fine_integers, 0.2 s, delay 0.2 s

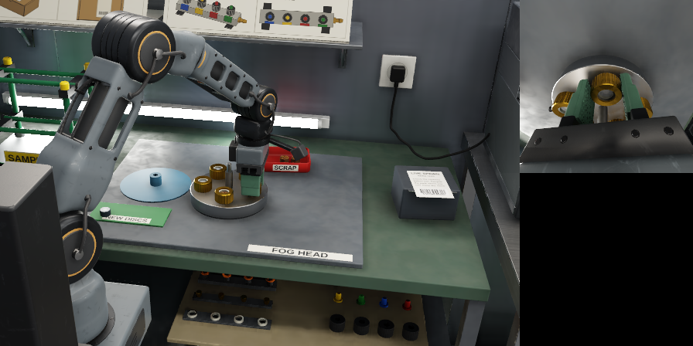R 469 -245 65, 0 0 -100, -100 2 0, 37. Base. Camera -670 -404 698, 88 11 -47, 14 -99 3
46904,-24522,6483,21933,-22466,61,3714,0,0,0

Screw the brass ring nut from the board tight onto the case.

46887,-24518,6565,9182,-30009,42,2630,-4,0,-1
